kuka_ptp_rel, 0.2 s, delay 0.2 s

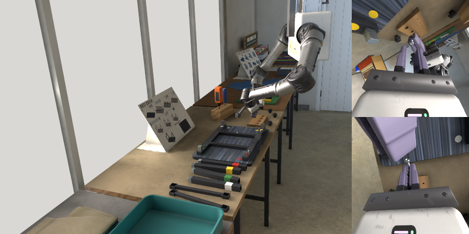R joints 36 4 -86 92 25 -54 19, 350 191 86, 22 58 -78, 94 -34 1, 2. L joints 33 60 -67 104 106 -60 -134, 359 240 130, -24 -66 -71, 48 -72 51, 20. Torso joints 469. Base. Camera 565 2135 754, 13 -94 -32, -99 -11 -8

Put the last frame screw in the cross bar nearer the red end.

R: PTP_REL {A1 0.02, A2 -0.12, A3 0.01, A4 -0.13, A5 0.01, A6 0.04, A7 -0.01}
R: GRIP(0.3)
L: PTP_REL {A1 -0.58, A2 -0.99, A3 -0.40, A4 -0.33, A5 -1.08, A6 0.80, A7 0.37}
